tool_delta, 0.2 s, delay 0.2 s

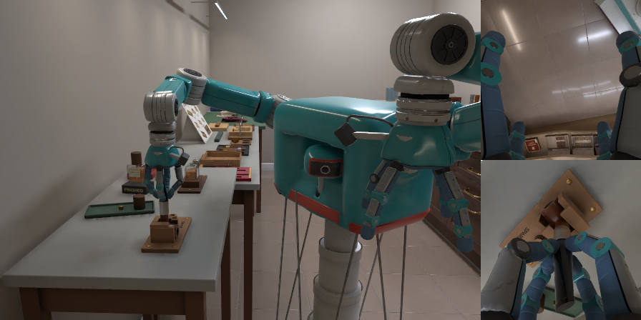R -187 313 905, -2 100 0, -100 -2 4, 12, tips 0 -12 122, 15 0 123, 0 14 122, -12 0 122. L 217 195 464, 0 100 0, -46 0 89, 126, tips 0 73 123, 73 0 123, 0 -73 123, -73 0 123. Base. Camera 441, 0 24 97, 100 0 0

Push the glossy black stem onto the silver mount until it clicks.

R498499520500499500488t500529476i460500463m500462465r538500464 L500500500 B500500500
